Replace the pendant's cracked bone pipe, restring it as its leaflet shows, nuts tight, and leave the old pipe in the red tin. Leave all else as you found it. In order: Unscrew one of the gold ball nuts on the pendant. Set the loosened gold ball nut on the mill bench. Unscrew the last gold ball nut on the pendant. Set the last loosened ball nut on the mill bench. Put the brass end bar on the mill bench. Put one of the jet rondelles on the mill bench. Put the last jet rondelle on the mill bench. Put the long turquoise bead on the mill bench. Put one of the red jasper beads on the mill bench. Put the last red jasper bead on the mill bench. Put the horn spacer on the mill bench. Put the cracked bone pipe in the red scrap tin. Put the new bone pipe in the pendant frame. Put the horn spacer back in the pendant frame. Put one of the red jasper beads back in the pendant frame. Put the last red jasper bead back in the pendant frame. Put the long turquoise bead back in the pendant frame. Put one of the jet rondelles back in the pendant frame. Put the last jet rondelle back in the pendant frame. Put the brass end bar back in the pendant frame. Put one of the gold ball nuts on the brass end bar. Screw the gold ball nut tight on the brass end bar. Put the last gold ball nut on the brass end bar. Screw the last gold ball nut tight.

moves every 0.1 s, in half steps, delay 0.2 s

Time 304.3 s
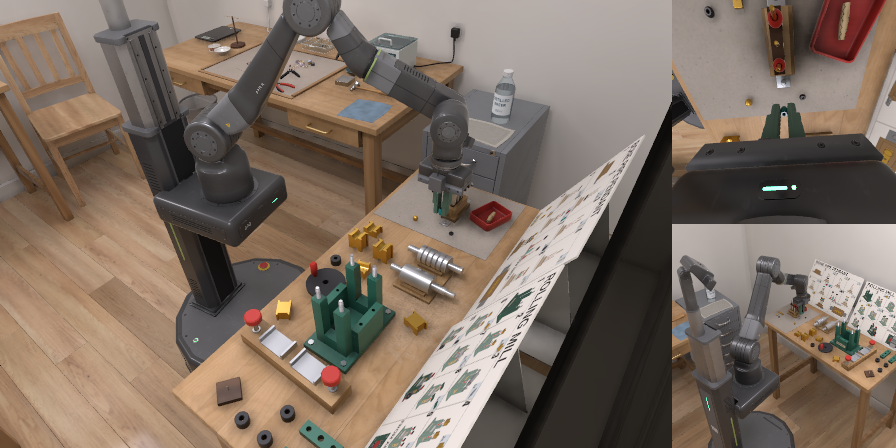C540 R552676466500600500578500438010e483565500

R537440546
R538456550
R532486542
R523512531
R512522516
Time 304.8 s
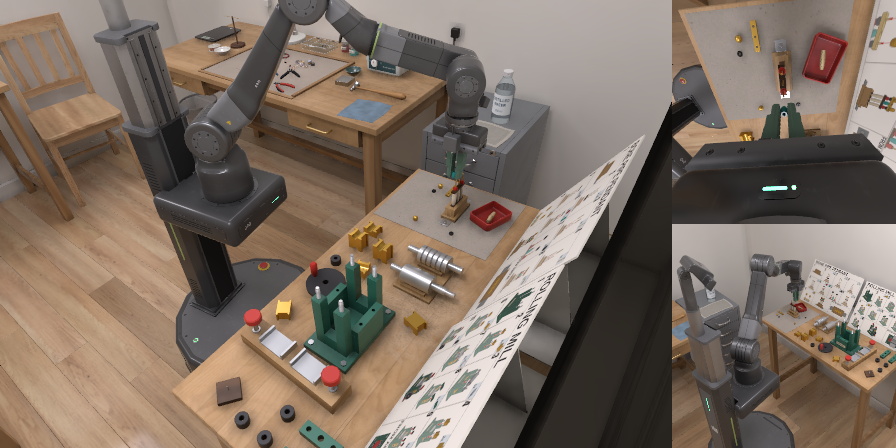C540 R562658478500600500578500438010e482563507

R502518504
R496514499
R499508499
hold
hold
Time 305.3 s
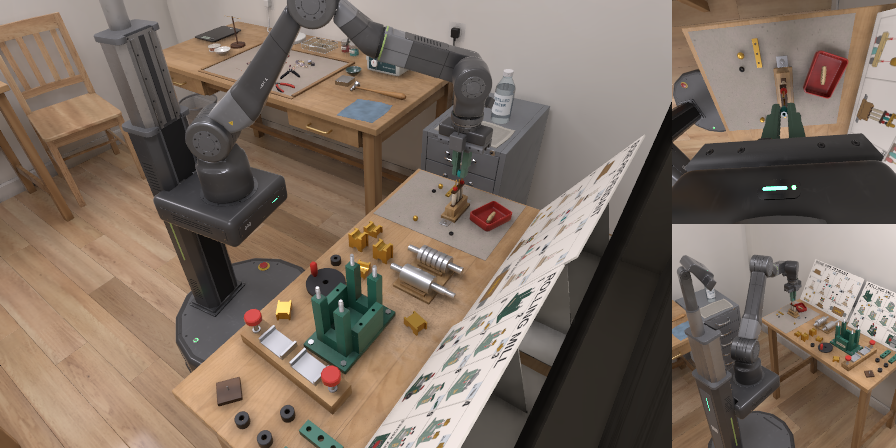C540 R564663481500600500578500438010e485565508

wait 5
R497502500
R497506500
R497508500
R497508500
R496508499
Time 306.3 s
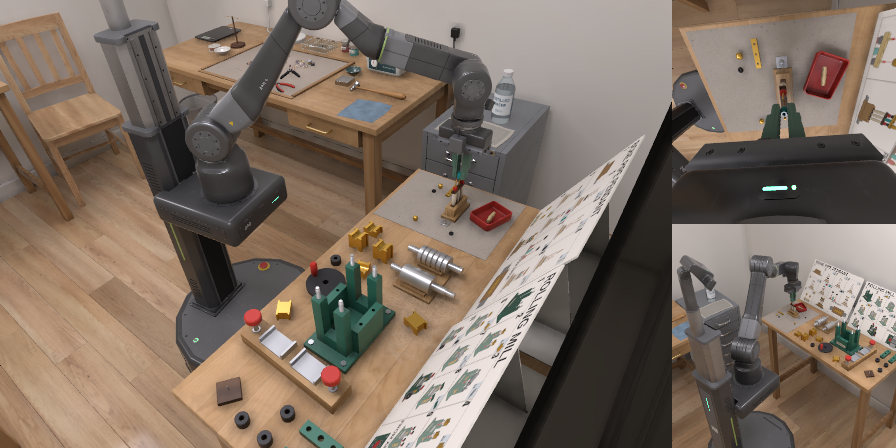C540 R565665481500600500578500438010e485566508

R497508500
R499510499
R499510499
R497508500
R497508500
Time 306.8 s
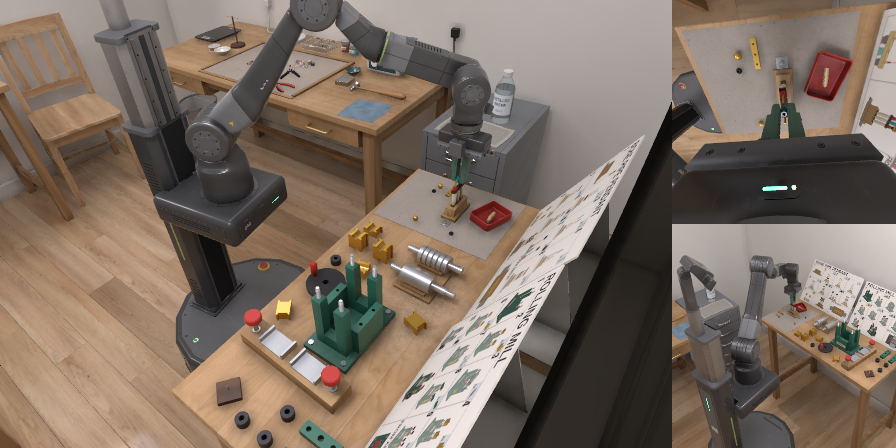C540 R565667481500600500578500438010e486567508

R497510500
R499510499
hold
R499500499
hold
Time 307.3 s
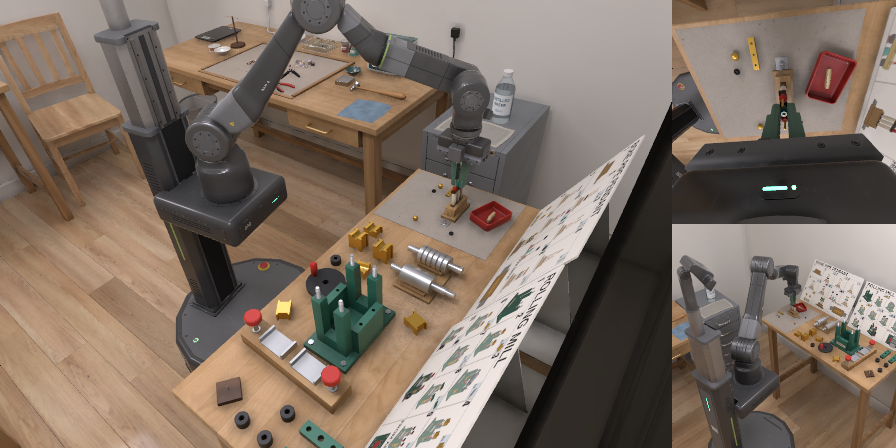C540 R564670481500600500578500438010e487568508

hold
R497498500500500500512
hold
hold
hold
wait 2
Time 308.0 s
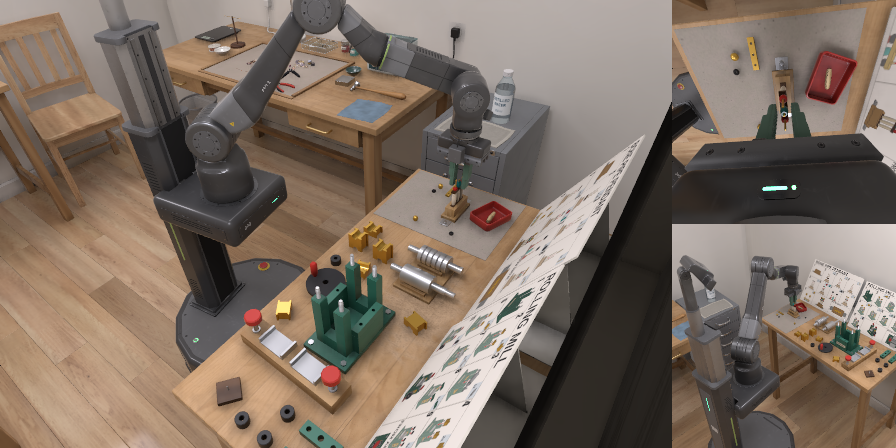C540 R564670481500600500578500438022e487568508

R497496500
R497492500
R499486499
R499478499
R497470500
R497462500
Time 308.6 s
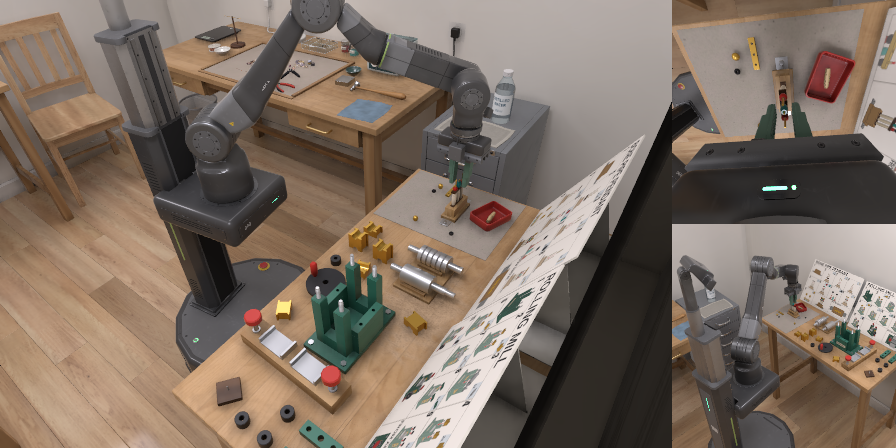C540 R565668481500600500578500438022e487567508

R491468513
R480484538
R472508561
R467534573
R467556570
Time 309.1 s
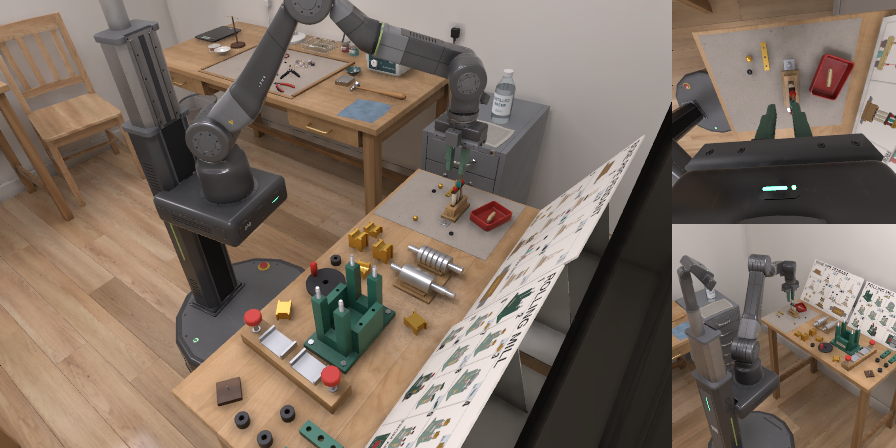C540 R562662487500600500578500438022e483563510

R470566561
R476566545
R485558526
R492544512
R496526504
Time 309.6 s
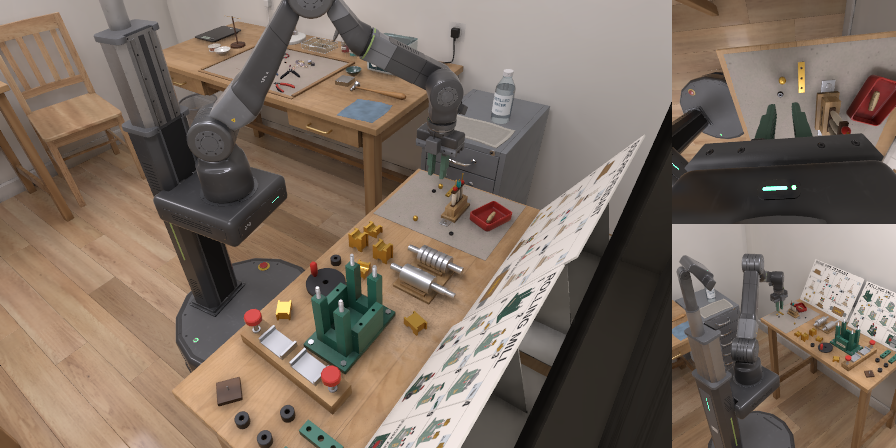C540 R555678503500600500578500438022e483563518

R497514500
R499508499
hold
hold
hold
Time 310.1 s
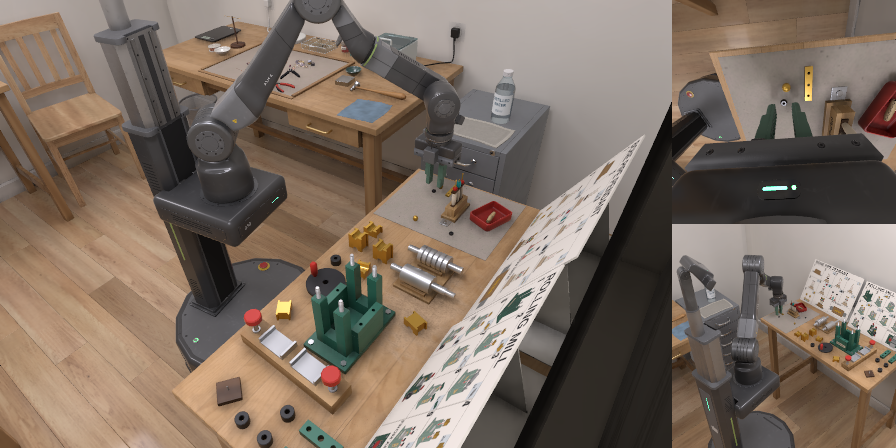C540 R555685504500600500578500438022e486566519

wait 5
R497512500
R497524500
R497526500
R497520500
R497512500
R497506500
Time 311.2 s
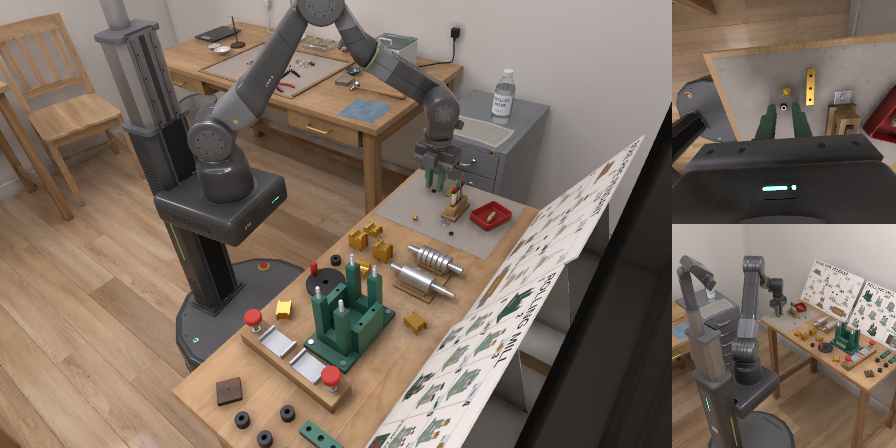C540 R555689504500600500578500438022e488568519

hold
hold
hold
R499498499500500500478
hold
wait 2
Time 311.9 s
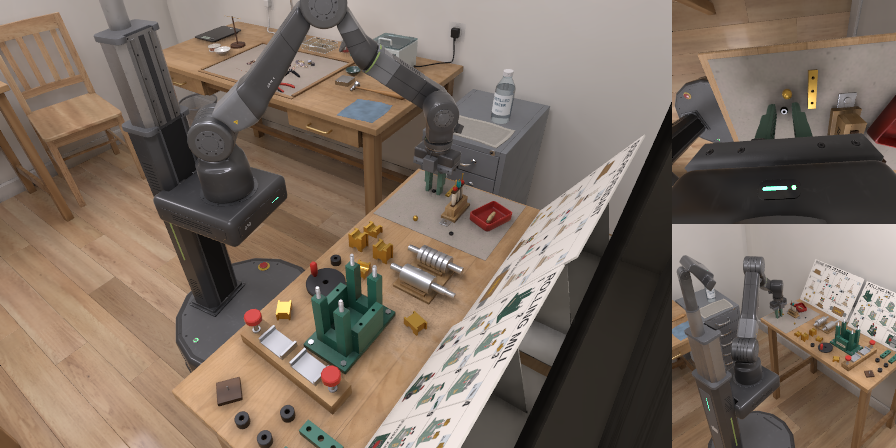C540 R555691504500600500578500438022e489569519

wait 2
R497496500
R497490500
R497482500
R499476499
R500464497
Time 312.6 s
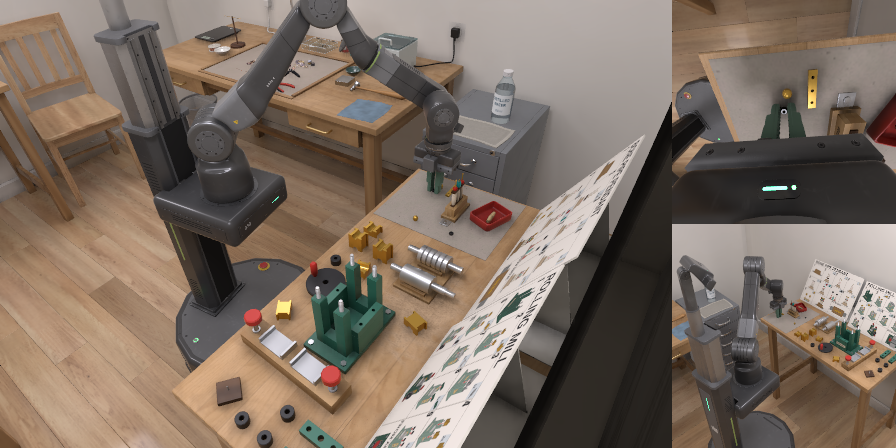C540 R554690504500600500578500438011e488568519

R500450494
R506436487
R514424475
R522422463
R528426453
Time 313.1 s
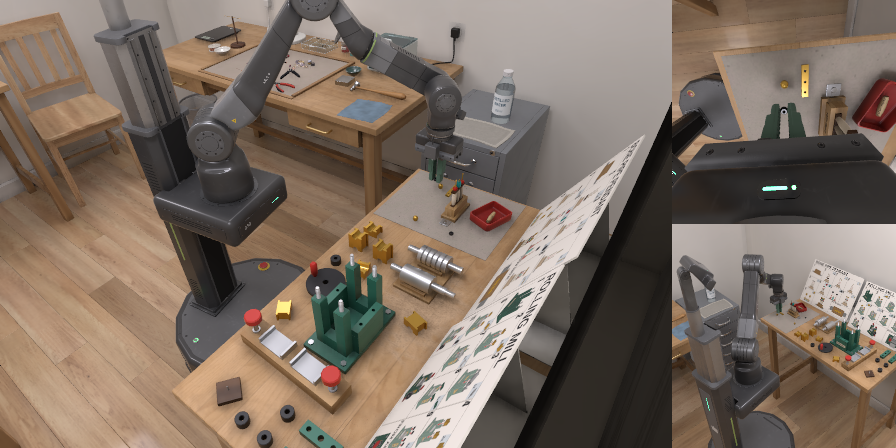C540 R555679503500600500578500438011e484563518

R531440447
R534452444
R530472451
R522496463
R513508479
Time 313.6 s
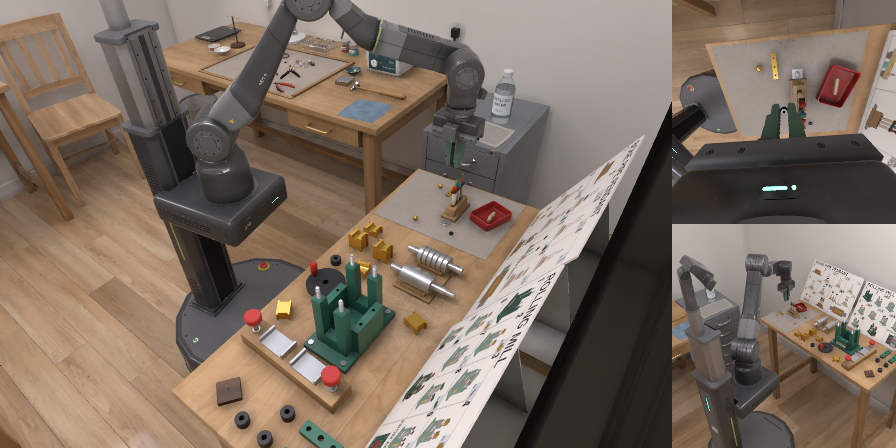C540 R565660489500600500578500438011e484564511

R505508491
R499504499
R497504500
hold
hold
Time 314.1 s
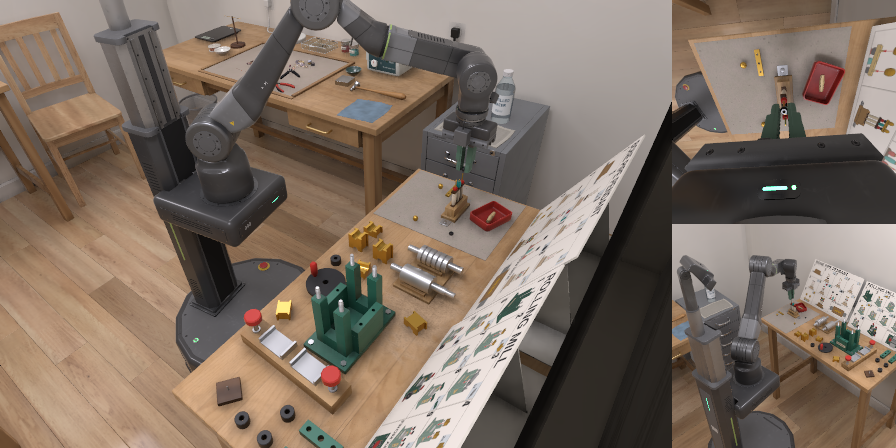C540 R567662485500600500578500438011e486566510

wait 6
R497500500
R497504500
R497508500
R497510500
R499508499
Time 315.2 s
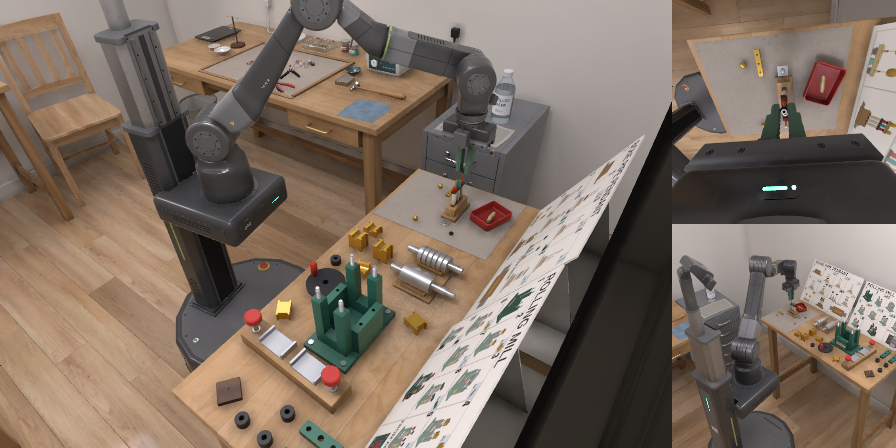C540 R567663485500600500578500438011e486566510

R499508499
R497508500
R497508500
R497508500
R497508500
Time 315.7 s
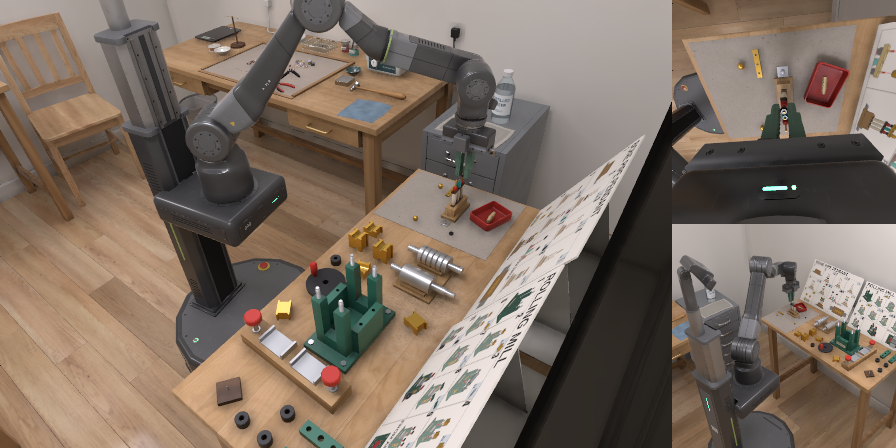C540 R567666485500600500578500438011e487567510

R497508500
R499508499
hold
R497500500
hold
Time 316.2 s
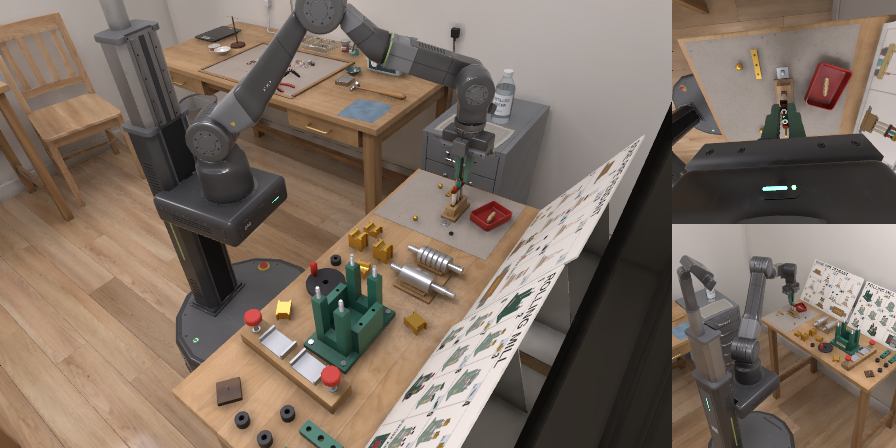C540 R567668485500600500578500438011e488568510

hold
R499500499
hold
hold
R497500500501500499511
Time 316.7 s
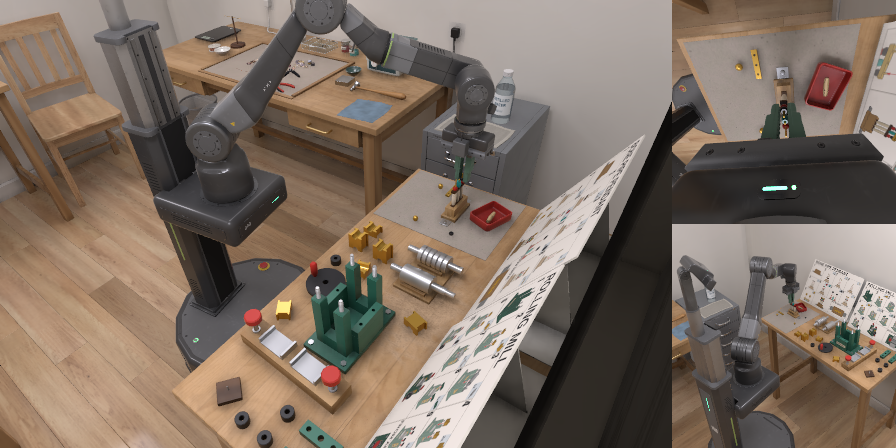C540 R567669485500600500578500438011e488568510

hold
hold
hold
hold
hold
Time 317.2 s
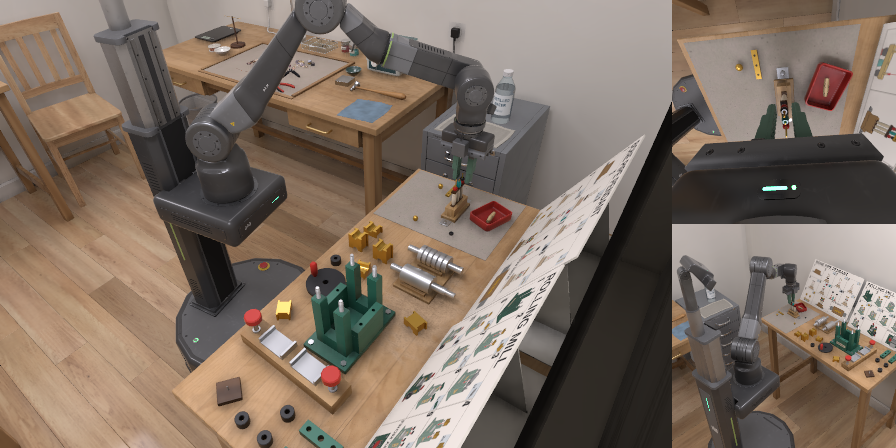C540 R567669485500600500578500438022e488568509

R499496499
R499490499
R497482500
R497468500
R496460496
R490462478
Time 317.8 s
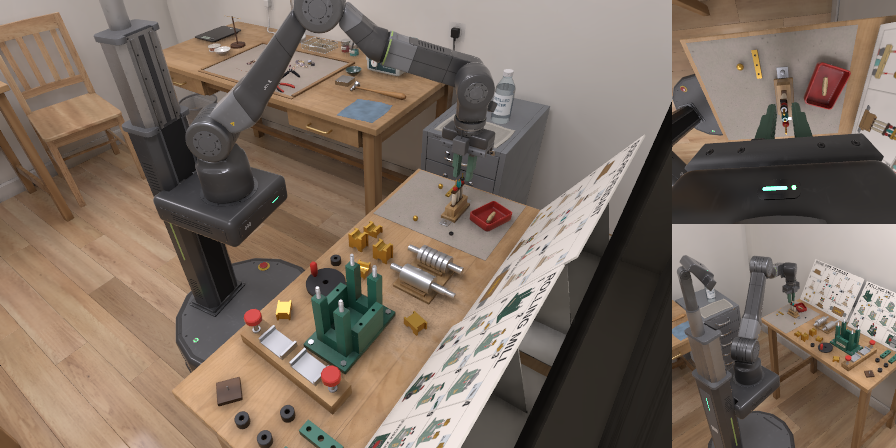C540 R567665485500600500578500438022e487567510

R482474457
R475496438
R472522429
R472542429
R475554438
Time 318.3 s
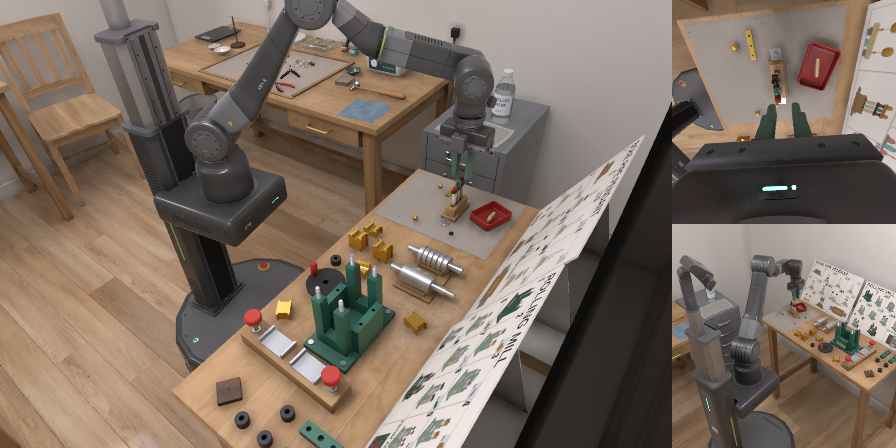C540 R563662472500600501578500438022e484565504

R480562450
R484566464
R490558478
R494548489
R496532496
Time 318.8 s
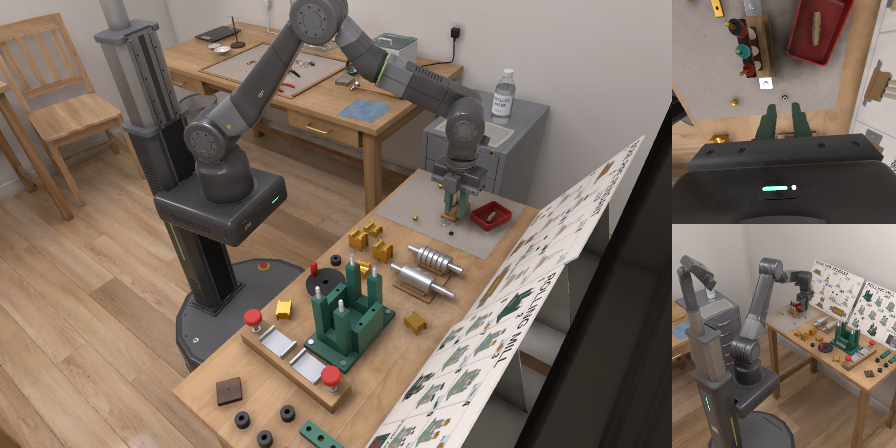C540 R558679460500600501578500438022e488571496

R497520500
R499508501
R499504501
hold
hold
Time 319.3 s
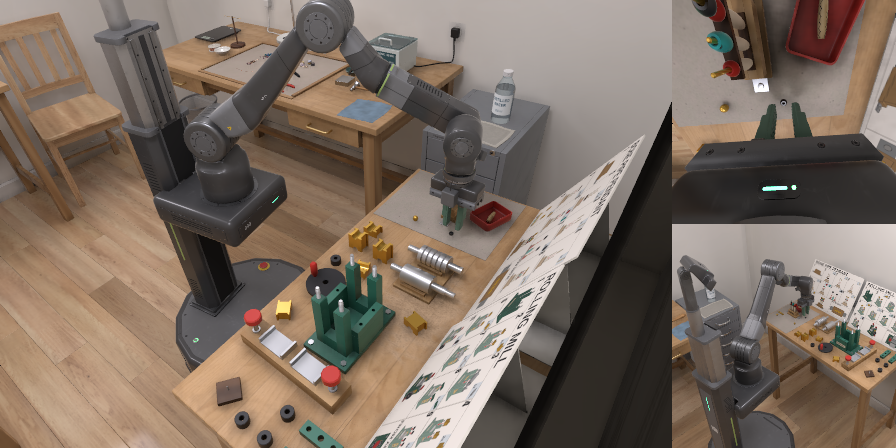C540 R558684460500600500578500438022e490573495

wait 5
R497512500
R497524500
R497526500
R497520500
R497512500
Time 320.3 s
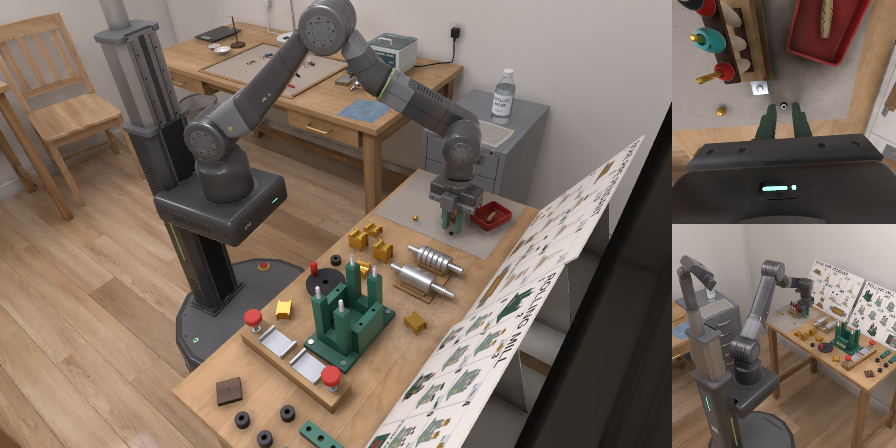C540 R558688460500600500578500438022e491575495

R497506500
hold
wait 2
R500500500500500500478
hold
hold
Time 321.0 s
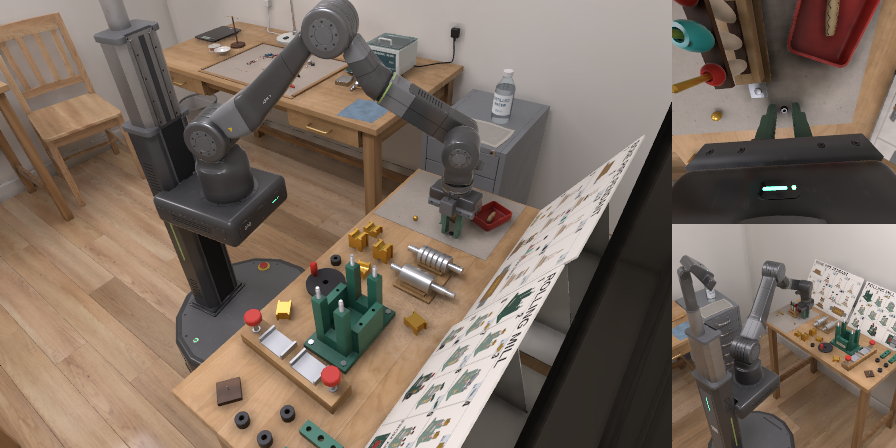C540 R558691460500600500578500438022e492576495

R497498500
hold
hold
R497494500
R497490500
R499484501
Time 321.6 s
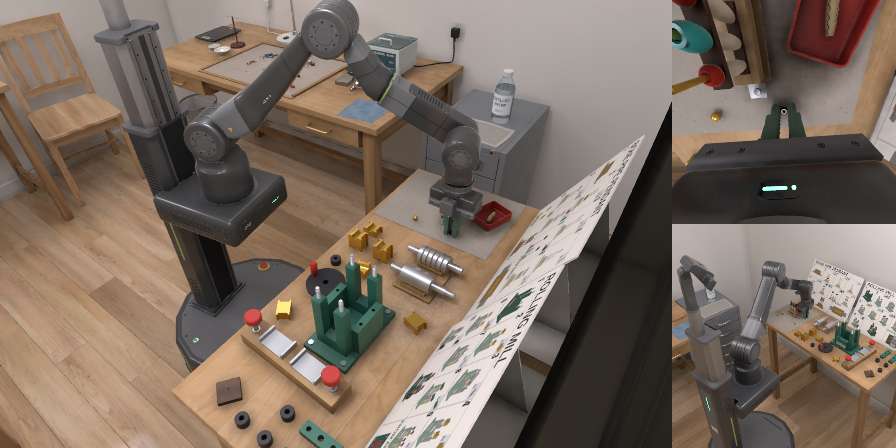C540 R558691460500600500578500438011e492576495

R500476500
R499464501
R499454504
R501444511
R503432521
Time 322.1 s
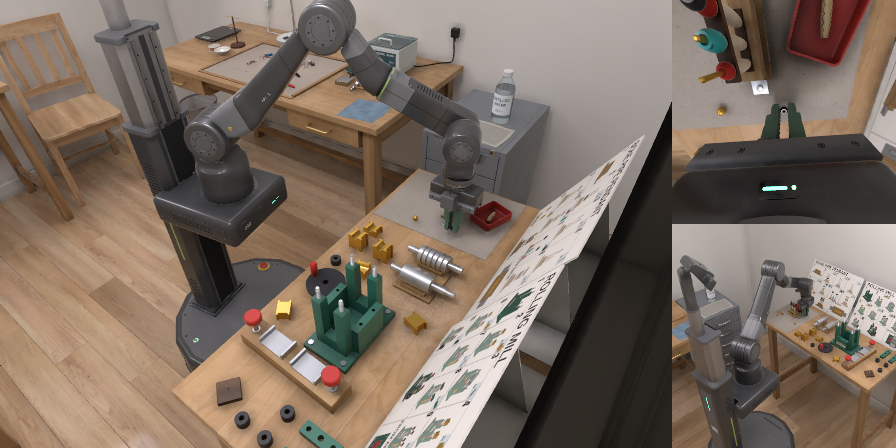C540 R558684460500600500578500438011e489572496

R505426534
R508428542
R508438548
R509450550
R508466545
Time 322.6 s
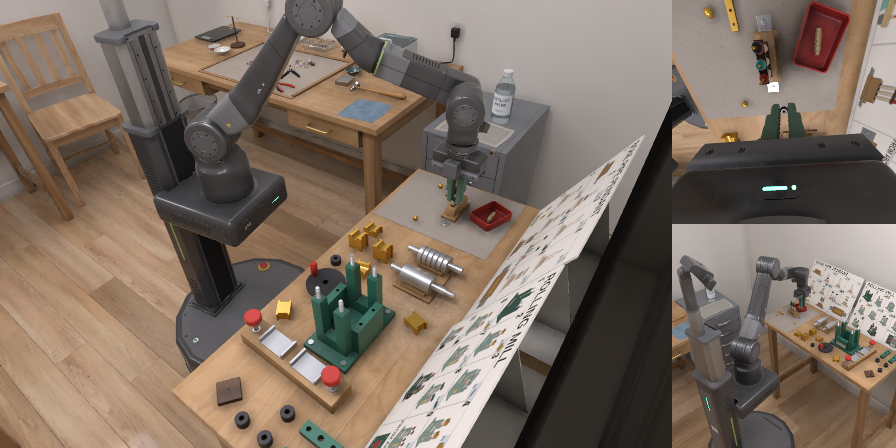C540 R559668467500600500578500438011e484566501

R508486536
R506500524500500500500
R499506510
R497506500
hold
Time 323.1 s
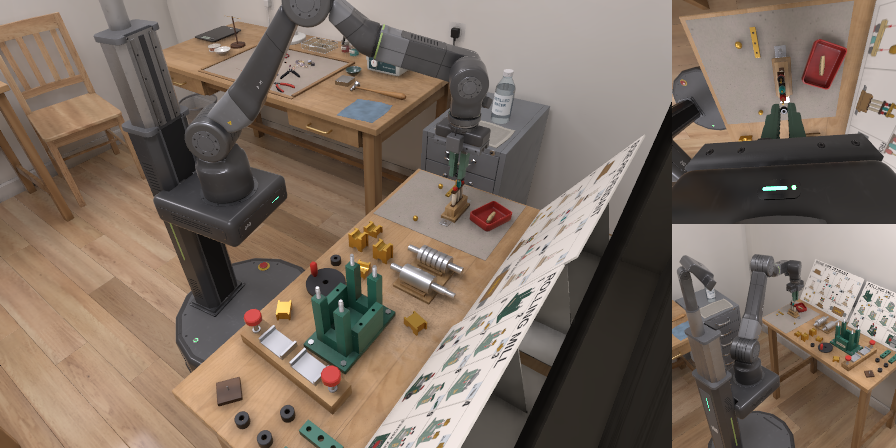C540 R562661478500600500578500438011e483563507

R497500500
R497500500
hold
hold
hold
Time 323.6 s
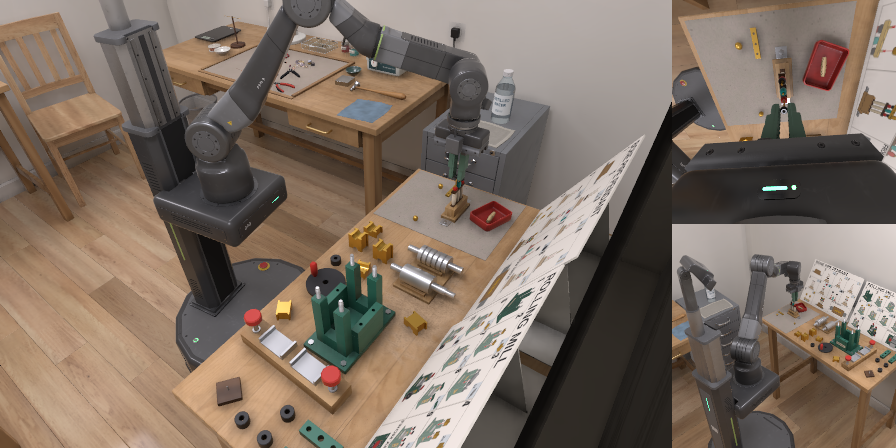C540 R562662478500600500578500438011e483564506

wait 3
R497500500
R497504500
R497508500
R499508499
R499508499
R497508500
R497510500
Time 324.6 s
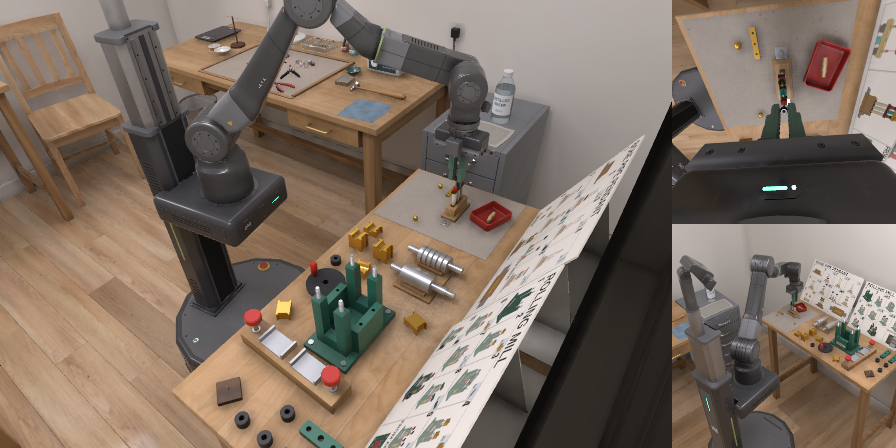C540 R562664478500600500578500438011e483564506

R497508500
R497508500
R497508500
R497508500
R499508499
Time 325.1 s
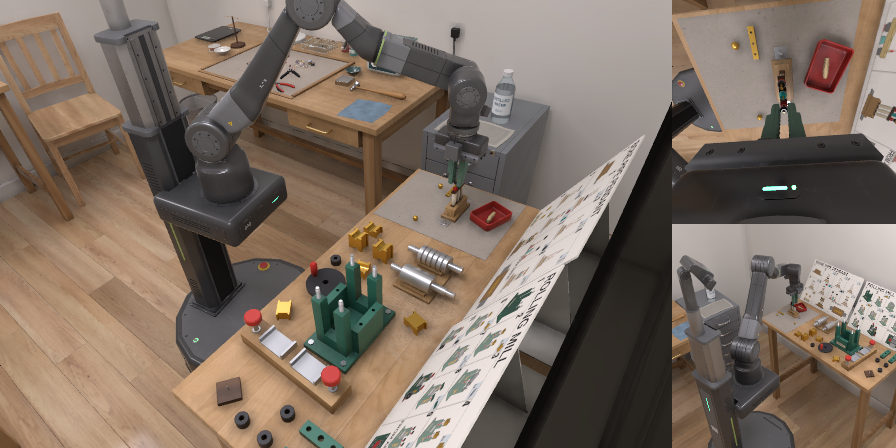C540 R562667478500600500578500438011e485565506

hold
hold
R497498500
hold
hold
hold
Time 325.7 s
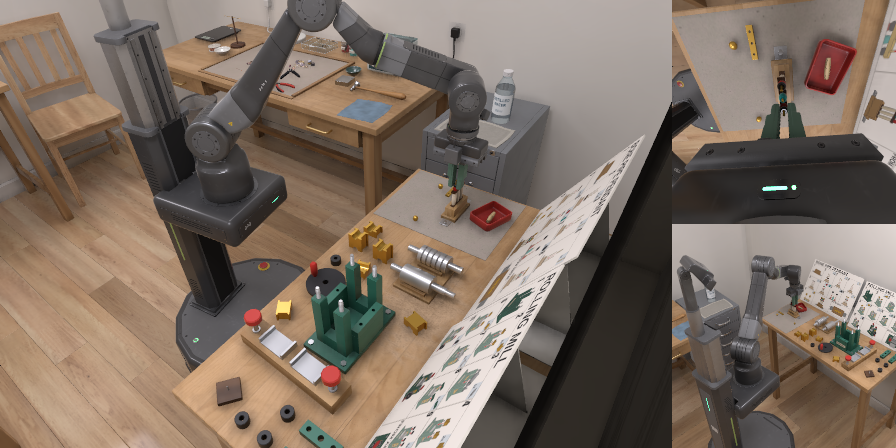C540 R562668478500600500578500438011e485566506

R497498500500500500511
hold
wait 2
R500496500
R500488500
R497476500
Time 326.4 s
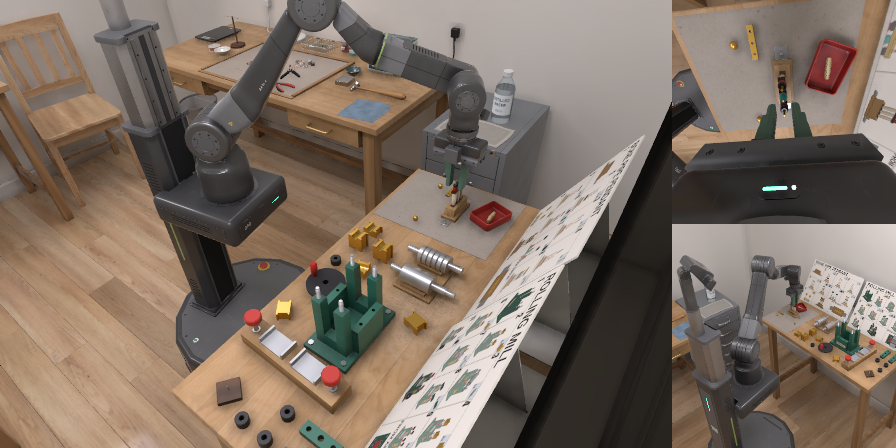C540 R562668478500600500578500438022e485566506

R496464499
R499460510
R505464531
R509480553
R510506570
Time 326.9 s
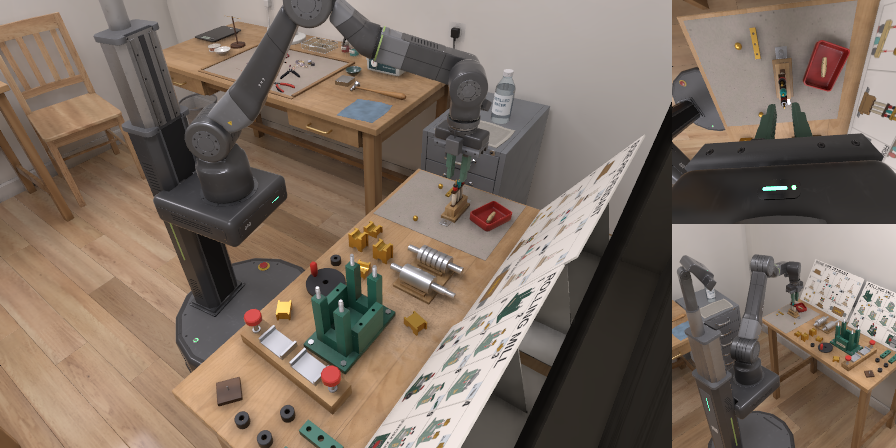C540 R562661480500600500578500438022e482563508

R510532573
R510550567
R508562555
R505570542
R503564527
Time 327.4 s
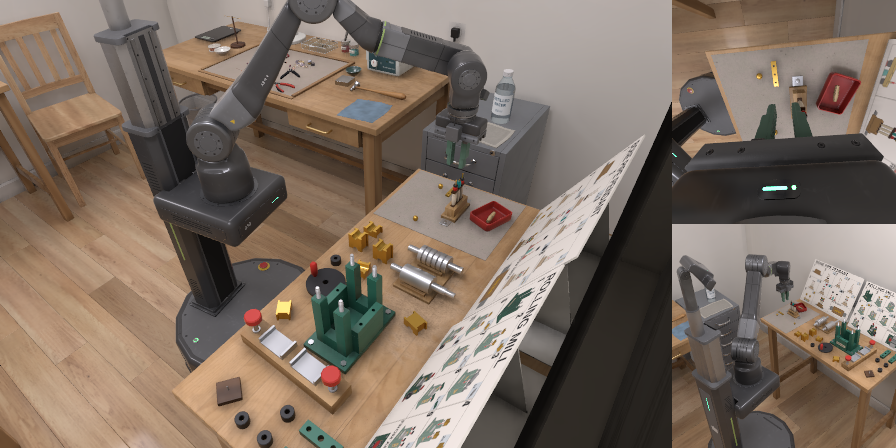C540 R565666496500600500578500438022e485565515

R501554514
R498540506
R497526500
R499514499
R497506500
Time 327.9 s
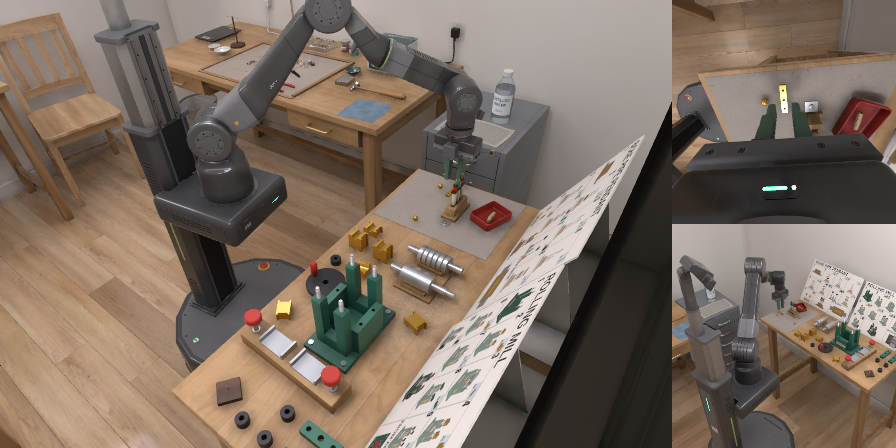C540 R566683503500600500578500438022e492572518

R497502500
hold
hold
hold
hold
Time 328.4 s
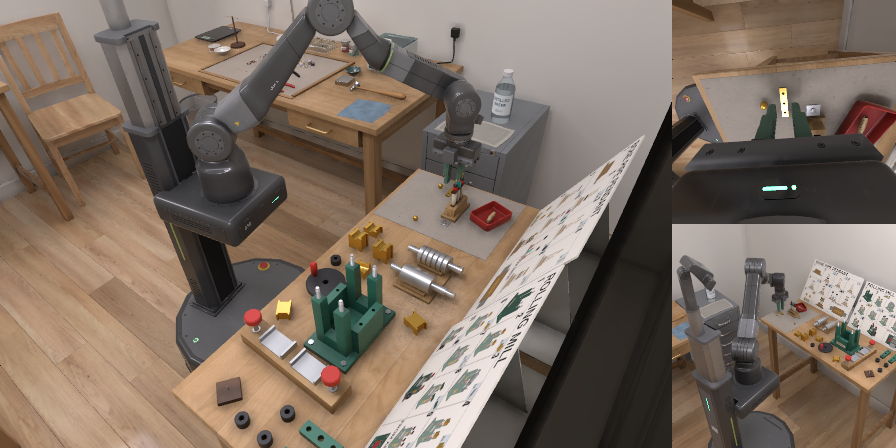C540 R566685503500600500578500438022e492572518

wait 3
R499512499
R497524500
R497524500
R497518500
R496512499
R499506499
R499502499
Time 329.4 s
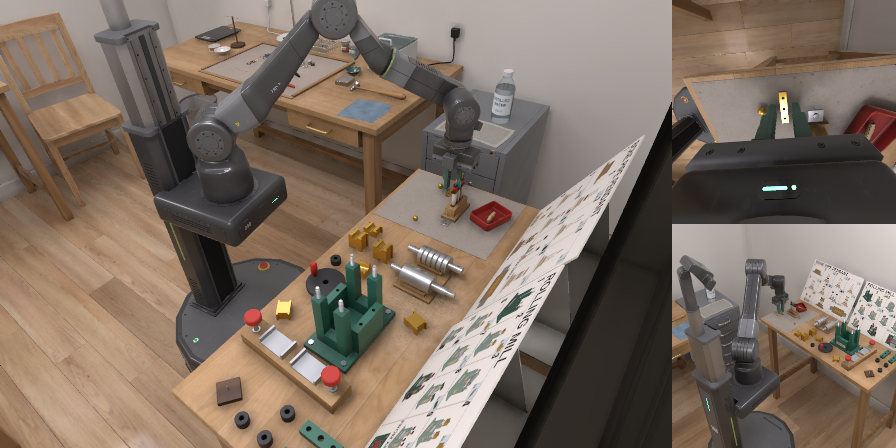C540 R566690503500600500578500438022e494575518

hold
hold
hold
R497498500500500500478
hold
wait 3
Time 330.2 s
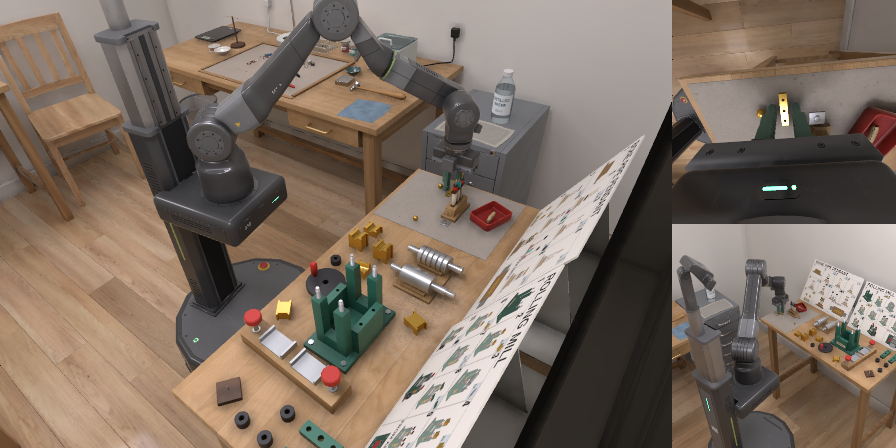C540 R566691503500600500578500438022e495575518

hold
R499494499
R499490499
R499482499
R497474500
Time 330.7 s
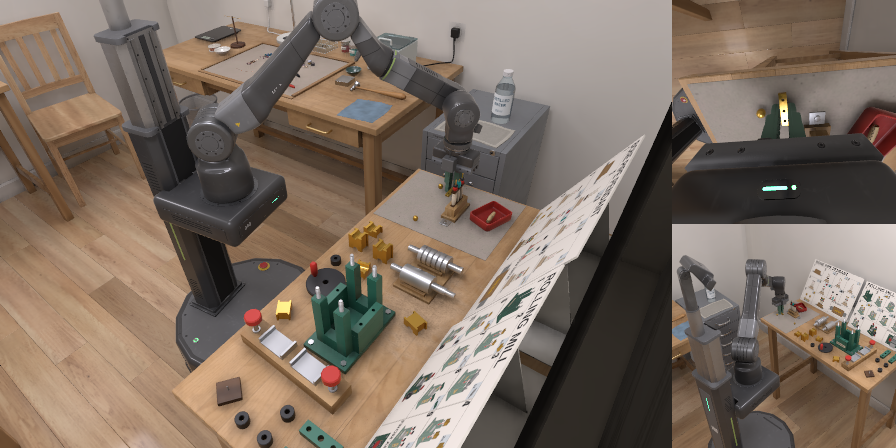C540 R566691503500600500578500438010e495575518

R497464497
R497452495
R498434487
R496422475
R495418461
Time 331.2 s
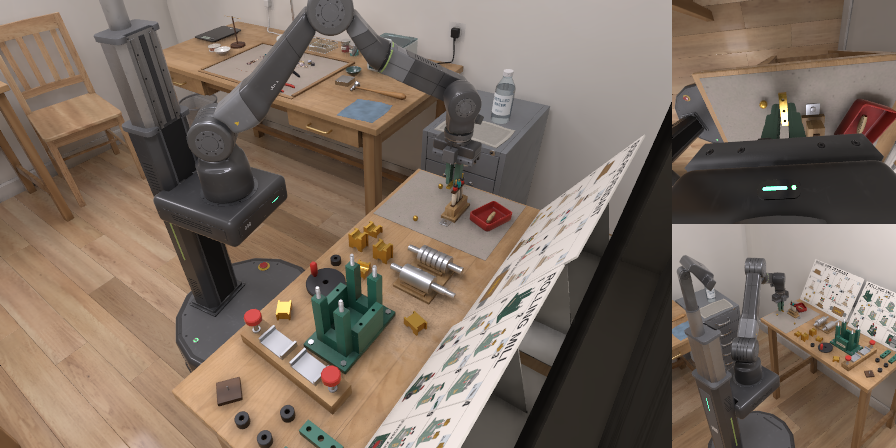C540 R566681502500600500578500438010e490570518

R493424448
R494436441
R493450435
R492472442
R495500458
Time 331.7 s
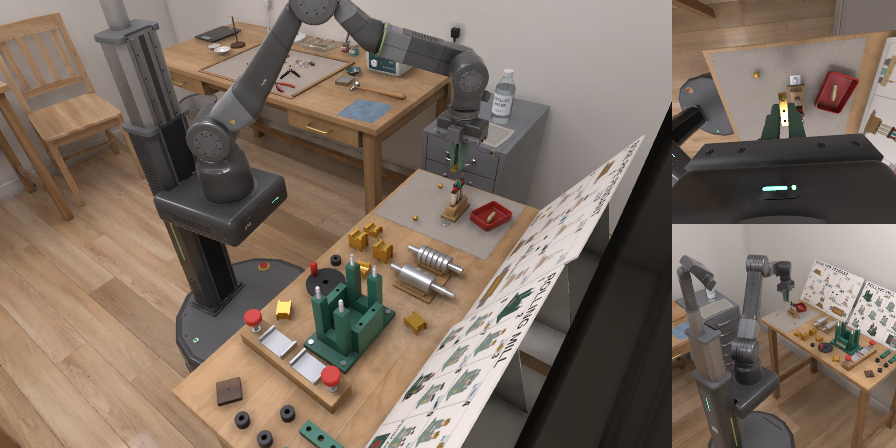C540 R565661489500600500578500438010e484564511

R497512476
R498512490
R497506497499500499500
R497502500
R497500500
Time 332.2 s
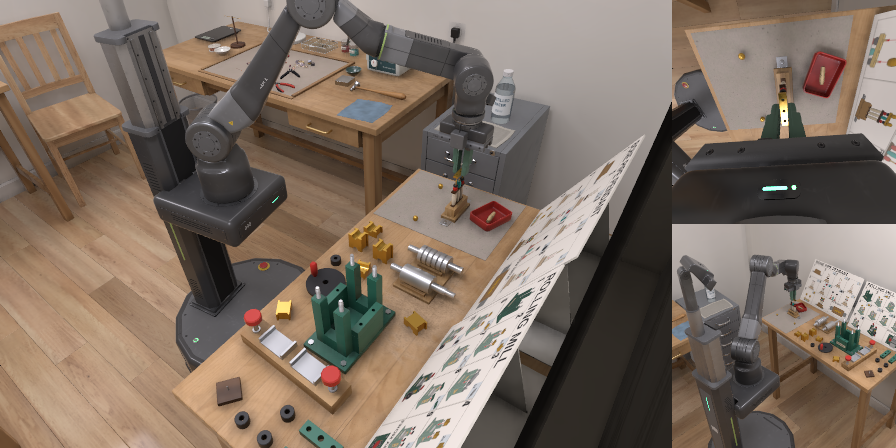C540 R565662481500600500578500438010e484565508

hold
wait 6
R497500500
R497504500
R497508500
R497510500
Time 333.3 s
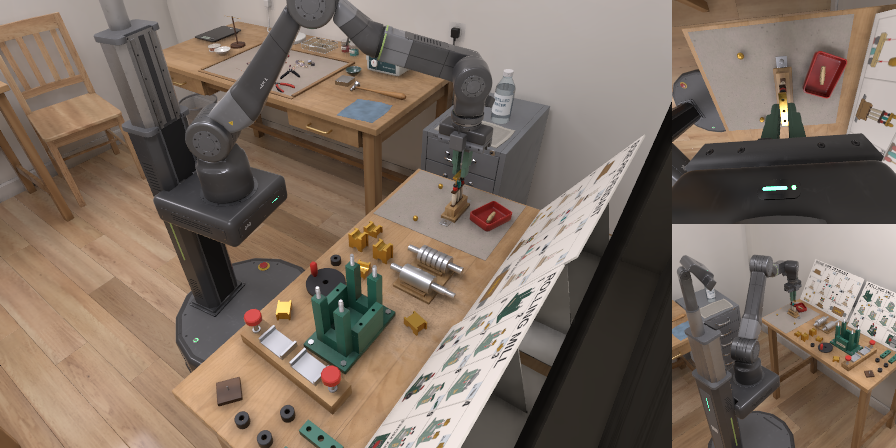C540 R565663481500600500578500438010e485565508

R497508500
R497508500
R499508499
R499508499
R497506500
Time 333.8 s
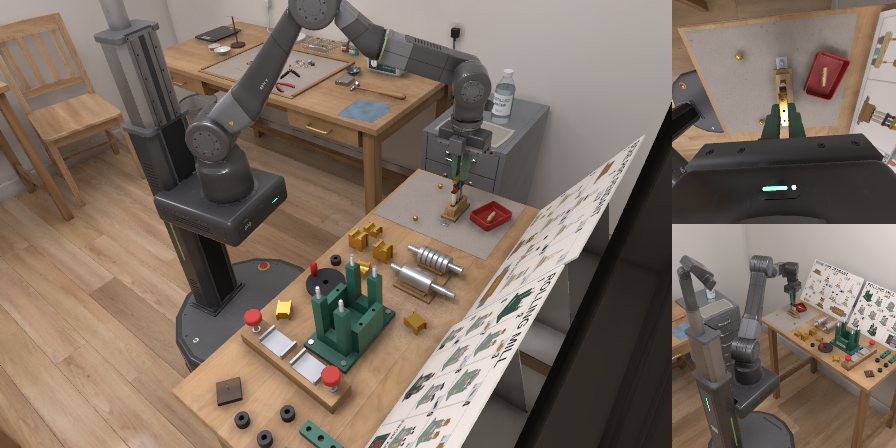C540 R564665481500600500578500438010e486566508

R497502500
hold
hold
R497498500500500500512
hold
hold
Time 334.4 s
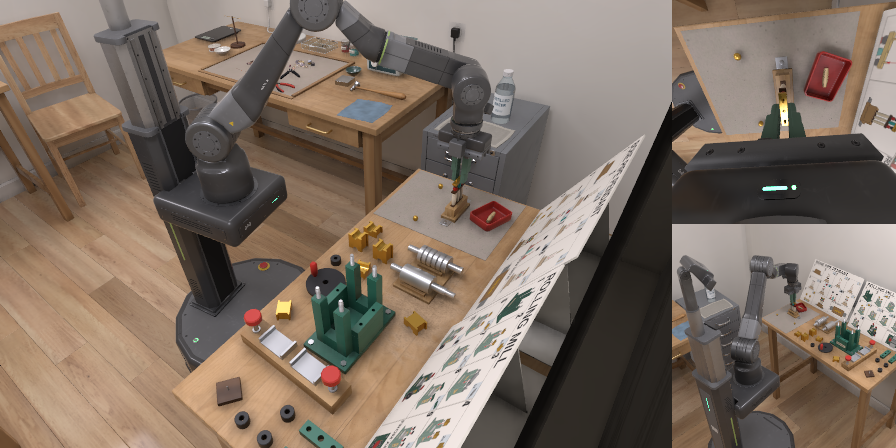C540 R565667481500600500578500438010e486566508

R499498499
hold
hold
hold
R497494500
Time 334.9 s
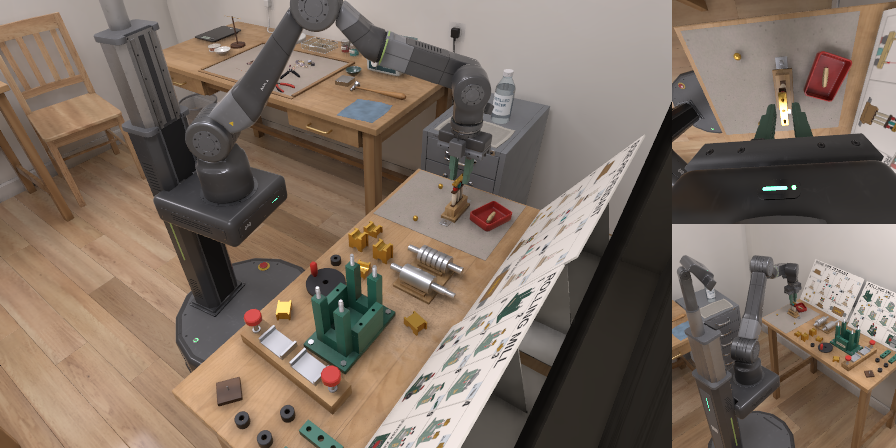C540 R565667481500600500578500438022e486566508

R497486500
R497476500
R496472499
R478474494
R458484490
R438504485
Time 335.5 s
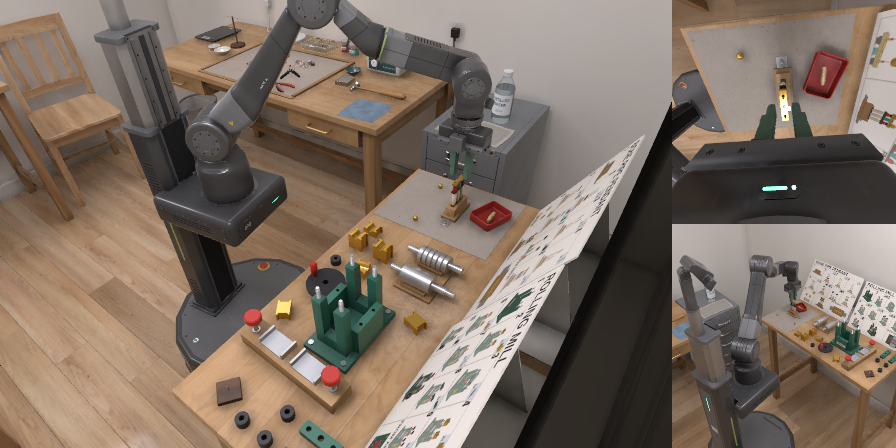C540 R564663481500600500578500438022e484565508

R427524483
R427538483
R431548484
R443558486
R454560491
